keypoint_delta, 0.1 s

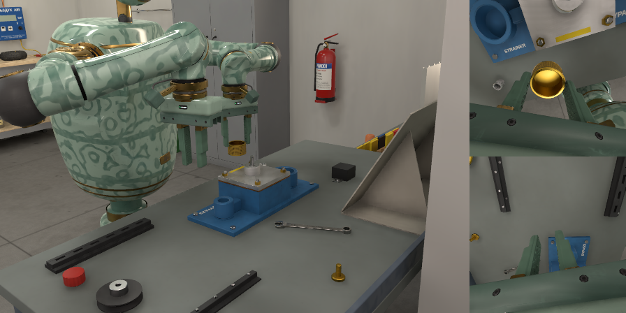R -89 278 851, 0 100 0, -88 0 48, 23. L -9 349 1217, 0 100 0, -95 0 -33, 50. Base. Camera 491, -1 31 95, 100 4 0

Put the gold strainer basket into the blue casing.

R500500500 L544490495507501503493501498 B500500500
